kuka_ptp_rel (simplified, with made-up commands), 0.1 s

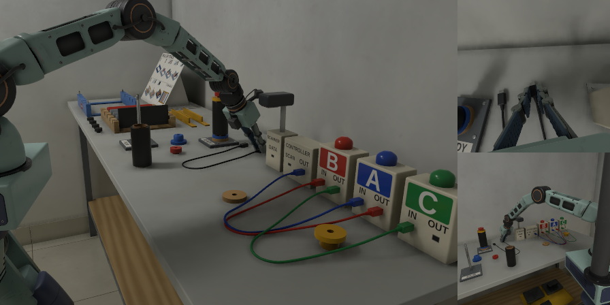R joints -40 66 -4 58 -2 22 9, 677 491 874, 49 31 -82, 53 -85 0, 16. Torso joints 374. Base. Camera 330 -764 1244, 18 94 -29, 98 -19 0

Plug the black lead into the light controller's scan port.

PTP_REL {A1 -0.18, A2 -1.83, A3 -0.16, A4 1.03, A5 0.03, A6 0.71, A7 0.19}
GRIP(0.0)
